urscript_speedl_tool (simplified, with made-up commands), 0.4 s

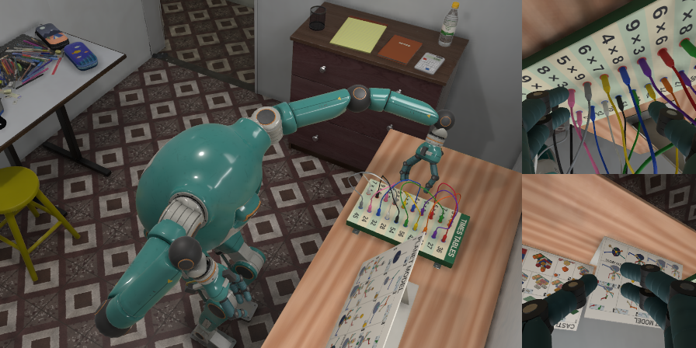R -41 1113 636, 50 86 -4, -1 4 100, 22, tips 0 -20 145, 12 19 146, -12 19 146. L 546 1316 1230, -32 83 -46, 57 -22 -79, 79, tips 0 49 146, 12 -47 147, -12 -48 147. Base. Camera 2193, 0 72 69, 100 0 0

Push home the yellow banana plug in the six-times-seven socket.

right: speedl(in_tool([0.000, 0.000, 0.000, 0.00, 0.00, 0.00]), a=5)
right: rq_move(209)
right: set_thumb([0.000, 0.000, 0.000])
right: set_index([0.000, 0.000, 0.000])
right: set_middle([0.000, 0.000, 0.000])
left: speedl(in_tool([-0.007, 0.001, -0.044, 0.00, 0.00, 0.00]), a=5)
left: rq_move(94)
left: set_thumb([0.000, 0.000, 0.000])
left: set_index([0.000, 0.000, 0.000])
left: set_middle([0.000, 0.000, 0.000])
set_base([0.000, 0.000, 0.000])
